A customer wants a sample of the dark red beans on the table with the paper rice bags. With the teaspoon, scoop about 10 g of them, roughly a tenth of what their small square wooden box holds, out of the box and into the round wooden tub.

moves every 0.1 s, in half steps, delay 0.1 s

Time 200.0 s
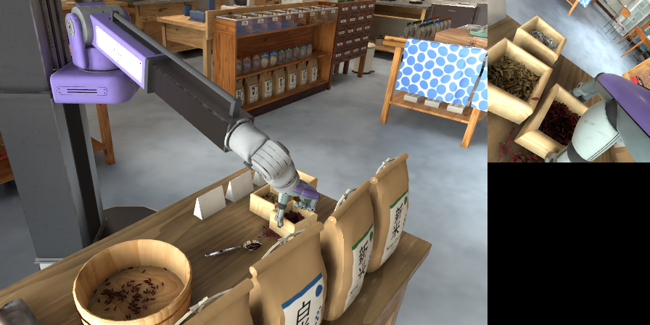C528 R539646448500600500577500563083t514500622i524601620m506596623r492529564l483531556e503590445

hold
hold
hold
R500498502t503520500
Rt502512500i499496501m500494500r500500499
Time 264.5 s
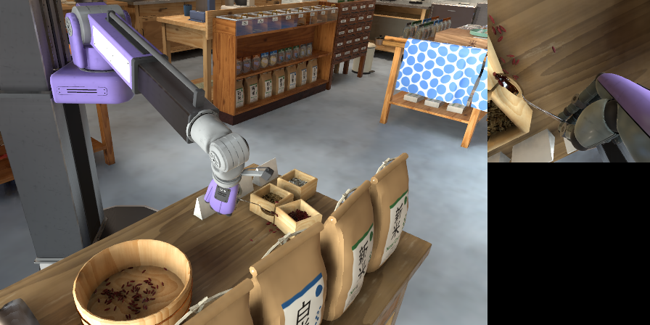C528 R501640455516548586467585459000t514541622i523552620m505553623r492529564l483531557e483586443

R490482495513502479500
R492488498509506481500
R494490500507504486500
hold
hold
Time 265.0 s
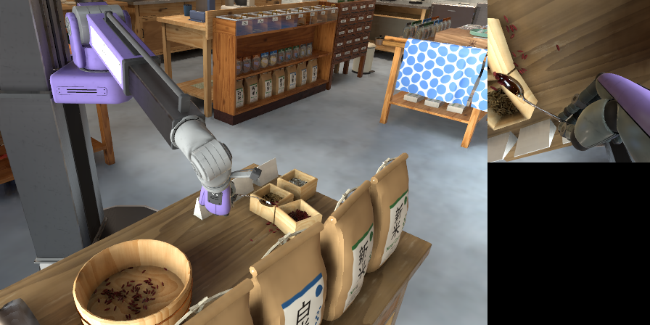C528 R499636453521534592482594470000t514541622i523552620m505553623r492529564l483531557e475587437

hold
hold
hold
hold
R504498504498504500500
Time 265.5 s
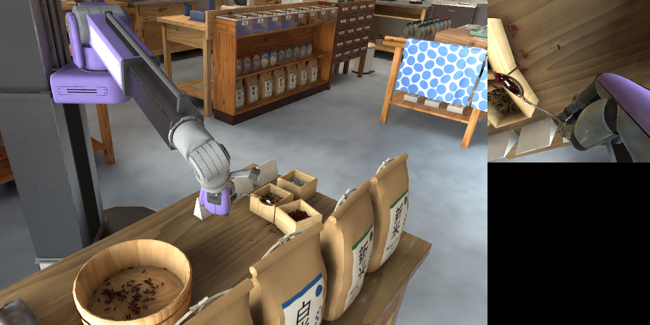C528 R499635453522532592484594471000t514541622i523552620m505553623r492529564l483531557e475587437

R512498507494510500500
R527496515488518503500
R537494520484526505500
R545494524482530505500
R547494525480532507500
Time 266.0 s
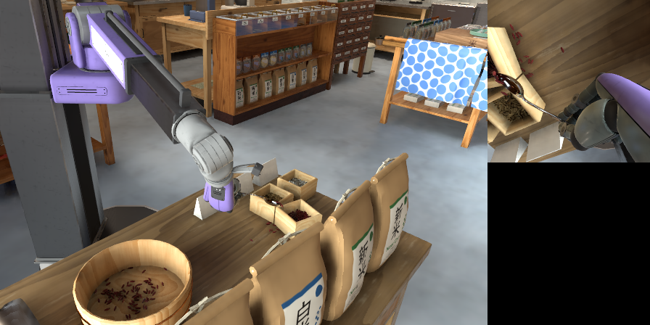C528 R504635455531539587479592467000t514541622i523552620m505553623r492529564l483531557e476584442

R547494525477530511500
R545492524473524516500
R539490520471518522500
R531492518471512526500
R527492517472508530500
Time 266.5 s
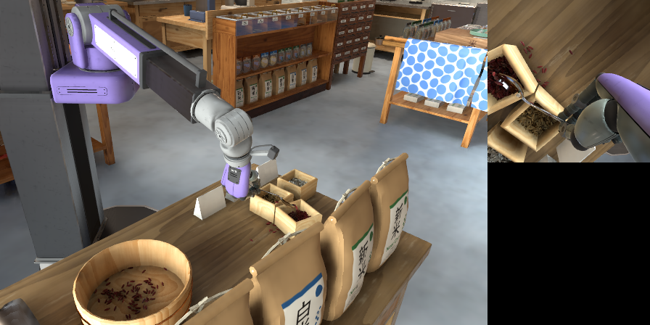C528 R515634460543559569461581456000t514541622i523552620m505553623r492529564l483531557e485578458

R527492517474506529500
R527490515474506529500
R527492515474506529500
R527492515472506532500
R527494515474504531500
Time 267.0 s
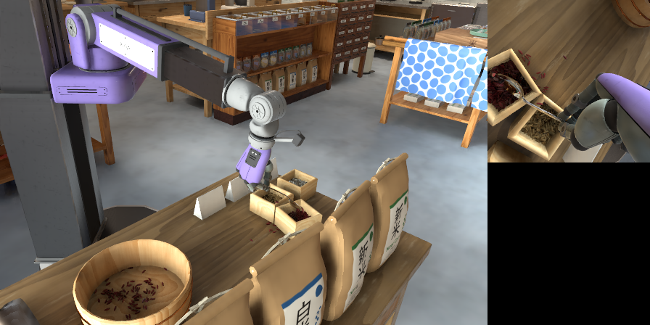C528 R521634463529581551441557443000t514541622i523552620m505554623r492529564l483531557e501573471

R525494515474502531500
R523496515476502531500
R523498515476502533500t503518492i498491497
R521498513478500533500
R521498513478500535500
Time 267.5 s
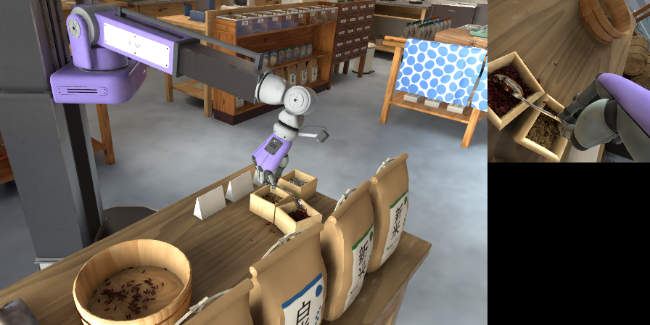C528 R526633465509594533429529436000t514541622i523552620m505554623r492529564l483531557e520574483

R521498513478500535500
R521500513476500535500
R517500513480500529500
R498492504493500512500
R475482489510500493500
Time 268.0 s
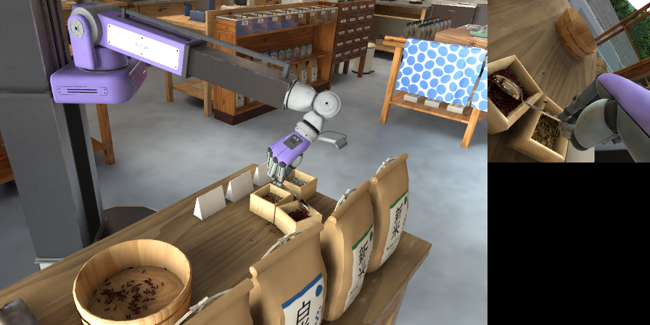C528 R530633467480597514425495434000t514541622i523552620m505554623r492529564l483531557e537582493

R455474476521500479500
R446474469527498473500
R442484457529490472500
R441492443529484474500
R440502433527480477500
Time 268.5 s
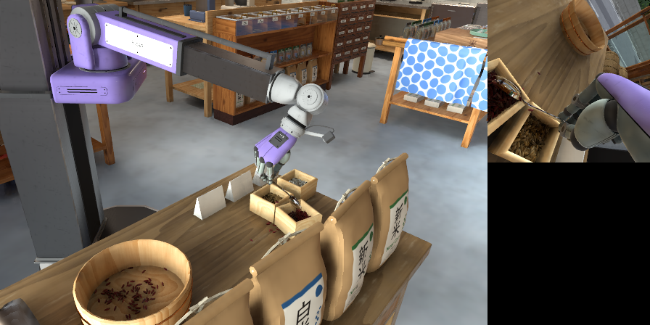C528 R522629463491596527427512433000t514541622i523552620m505554623r492529564l483531557e522573483

R442514431523482477500
R455532442519488481500
R472546457513494487500
R484550471508498492500
R489548477506498492500
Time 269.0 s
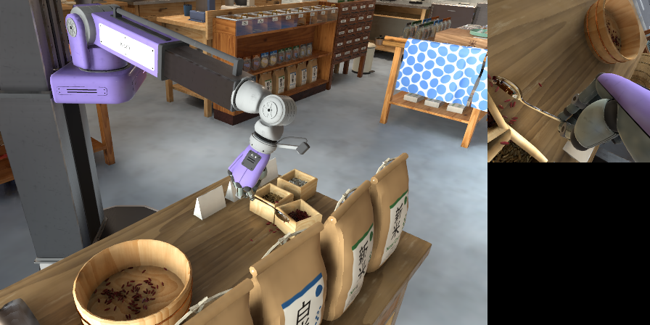C528 R511634449503590544440537429000t514541622i523552620m505554623r492529564l483531557e504575465

R491544482504500494500
R493538486504500496500
R498530494
R500524500
R502514506
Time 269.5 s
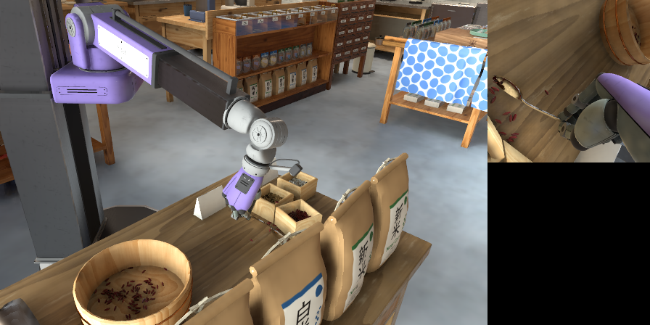C528 R509644445506588548442542430000t514541622i523552620m505554623r492529564l483531557e501583459

R505508510
R507502514
R507500516
R507498516
R507498516
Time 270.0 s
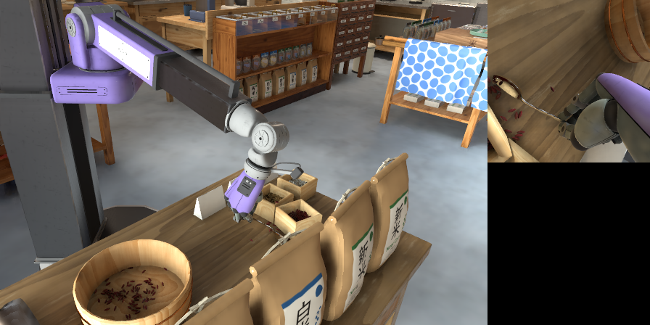C528 R510647447506588548442542430000t514541622i523552620m505554623r492529564l483531557e502585461

R509498516
R509498516
R509498516
R509498516
R511498515
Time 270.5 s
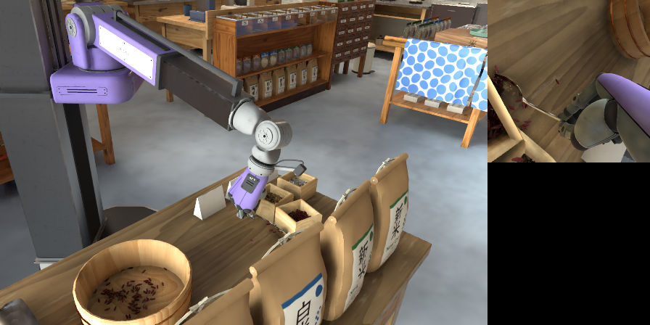C528 R512647450506588548442542430000t514541622i523552620m505554623r492529564l483531557e504585464

R513500513
R515500511502500498500
R510500507504500496500
R502500498513498487500
R489500489523496481500
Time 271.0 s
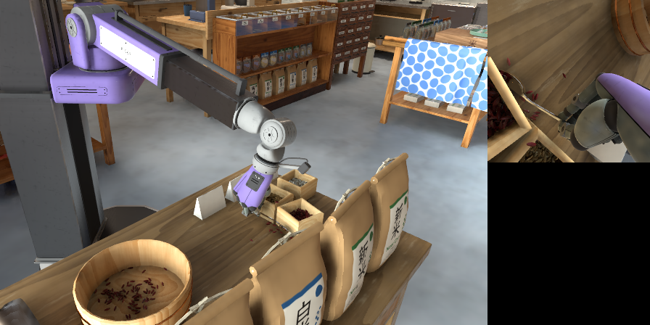C528 R516647453507587549442543431000t514541622i523552620m505553623r492529564l483531557e506585466

R483500483531496474500
R483498485531496474500
R483494487529498474500
R485492489527500477500
R485490491527502475500
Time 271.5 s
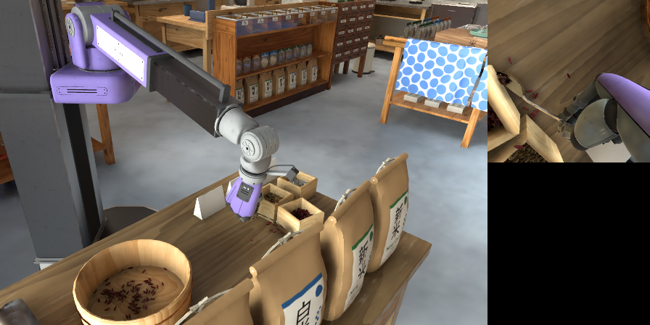C528 R513647451520572567454567442000t514541622i523552620m505553623r492529564l483531557e496586453

R488488495525504477500
R486484495525504477500
R488480495523502479500
R488476495523500481500
R490474493521496483500
